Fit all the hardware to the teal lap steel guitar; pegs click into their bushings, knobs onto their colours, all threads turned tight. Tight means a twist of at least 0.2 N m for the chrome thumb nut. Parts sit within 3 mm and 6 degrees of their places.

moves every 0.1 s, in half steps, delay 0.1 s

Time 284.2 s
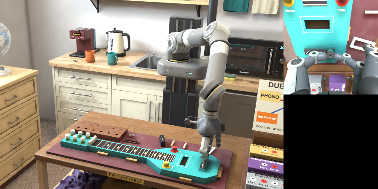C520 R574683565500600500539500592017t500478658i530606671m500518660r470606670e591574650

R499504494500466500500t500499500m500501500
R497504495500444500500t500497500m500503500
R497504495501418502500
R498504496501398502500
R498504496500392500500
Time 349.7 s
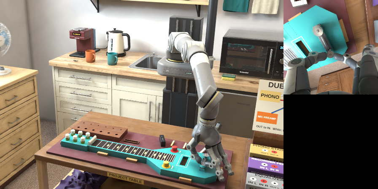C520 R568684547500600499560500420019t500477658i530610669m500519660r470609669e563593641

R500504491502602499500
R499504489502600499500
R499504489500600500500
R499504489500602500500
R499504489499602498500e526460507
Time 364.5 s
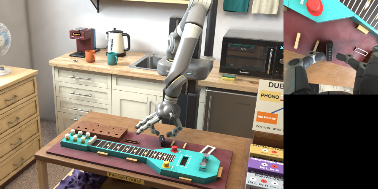C520 R531687614484599499401484494032t500471658i530624657m500526660r470624657e570542662

R496538500m500495500
R498518496t500504500m500495500
Rm500495500
Rt500503500m500495500
Rt500500499m500498499
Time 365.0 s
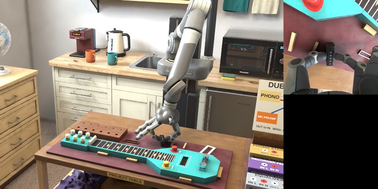C520 R530693614484599499402484492020t500476659i530624657m500519661r470624657e569545659

R499504498t500502497i500496503m500494496r500497502
Rt500505496i500493506m500490494r500493506
Rt500506496i500493506m500489494r500493506
R499500498t500507497i500492506m500489496r500492506
R499492498t500507497i500492506r500492506
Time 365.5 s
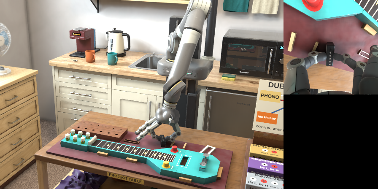C520 R530694614484599499402484492017t500477657i530618663m500517659r470618663e569545660

R498482496i500492506r500492506
R500466496i500492505m500490495r500492505
R502452490501504502500i500492505r500492505
R510442468502510504500i500493504r500493504
R523444439505518504500i500492504r500492504
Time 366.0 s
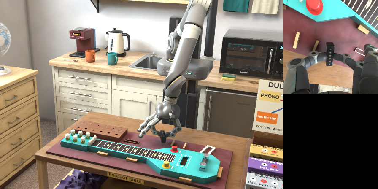C520 R531684613484599499401484495017t500477658i530606671m500517660r470606671e573540664

R534466408506524508500
R543490391507526510500i500494503r500494503
R544504388506524508500i500495502r500494503
R539504392505522506500
R533504402505522506500
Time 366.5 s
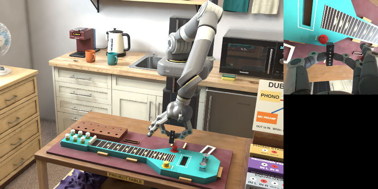C520 R540677590478597508404477513017t500477658i530598675m500517659r470598675e583554657

R531504412504518507500
R528506418503516505500
R525514426501514502500
R521524435501510502500
R515528454
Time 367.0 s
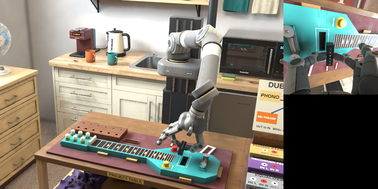C520 R549679567475595517409471530017t500477658i530595676m500517659r470595676e579586644

R507528474
R502518486
R497508490499500498500
hold
R500504491
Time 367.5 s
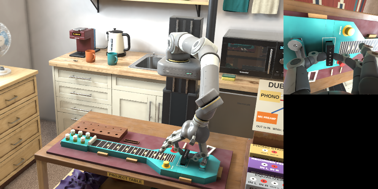C520 R551684563475595518410471531017t500477658i530595676m500517659r470595677e576592642

R501502493
hold
hold
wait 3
R498504492
hold
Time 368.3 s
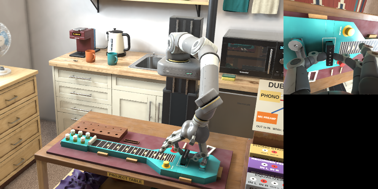C520 R551684563475595517409471531017t500477658i530595676m500517659r470595677e576592642

hold
hold
R499504494499500498500
R497508495498502496500
R497510495499502494500
